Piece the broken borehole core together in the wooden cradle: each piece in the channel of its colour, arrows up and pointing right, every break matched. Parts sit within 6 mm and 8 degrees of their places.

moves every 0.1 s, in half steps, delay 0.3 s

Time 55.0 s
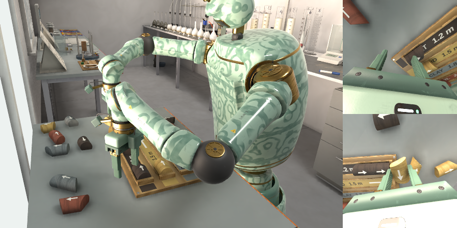C523 R447616495499600501439499579041e470548563 L467617418501600500547499588066e523581376

R586498412500426500500 L437498458500458502500
R586498412500424500500 L435498458498458502500
R581500413498426500500 L437504458497458504500
R571504423498436498500 L446510464497462504500
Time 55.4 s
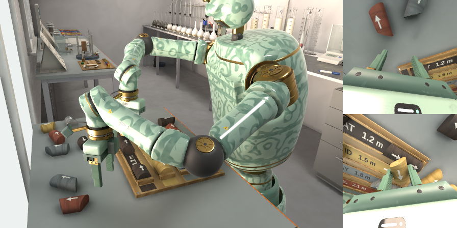C523 R468616473499600500403499526041e470546542 L451617408501600501511499599066e515579382

R558510438500450500500 L457516473500470502500
R541512458500464500500 L469516481500480502500
R526510475498478500500 L480512488498486502500
R513504488498490500500 L489506494
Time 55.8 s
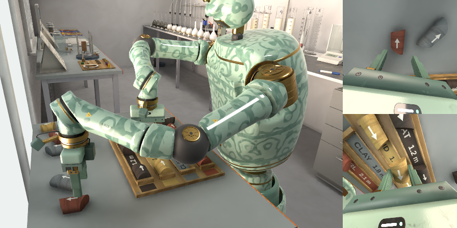C523 R483617457500600500402500478041e472546527 L440619400501600500484500599066e510576388

R505500497
hold
hold
R501514504500500500500 L504512501500500502500
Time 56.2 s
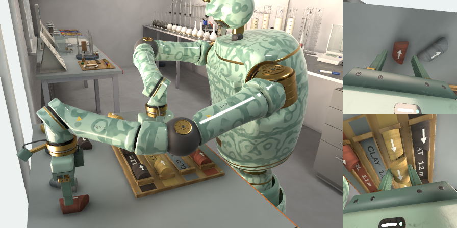C523 R489619451500600500408500460041e475547520 L435622397501600500473500596066e506575393

R501530506 L506528501500498502500
R502536500 L504534499
R503534496 L502532498
R503526496 L502524500
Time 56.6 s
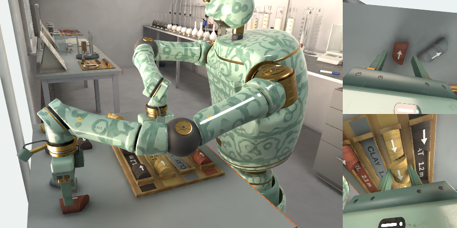C523 R489620451500600500408500460041e475548520 L435623397500600500473500596066e507576392

R502518498 L502516502
R500510500 L500508500500500502500
R500504500500500500515 L500504500500500502467
R500502500
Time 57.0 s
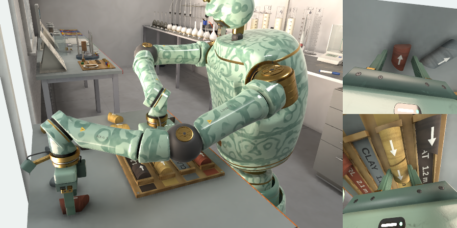C523 R489628450500600500408500460041e475553519 L435630397500600500472500596066e508580393

hold
hold
R502496500 L502496500
R502478500 L502478500
